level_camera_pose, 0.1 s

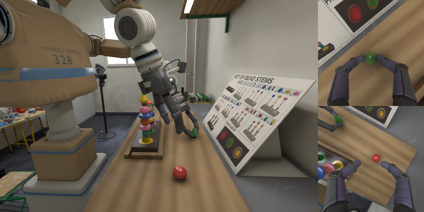R 31 141 359, 32 94 13, 37 0 -93, 49, tips 0 -33 146, 0 33 147. L 137 268 571, 40 84 -37, -69 0 -72, 26, tips 0 21 146, 0 -22 146. Base. Camera 300, -1 25 97, 100 2 0
R508535340532594513537500407049t500500500i500500500 L534567393540584463431500428026t500500500i500500500 B500500500

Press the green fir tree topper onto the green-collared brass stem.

R511547336535593514537500407050i500501500 L533560393540584463431500428012t500481493i500527489
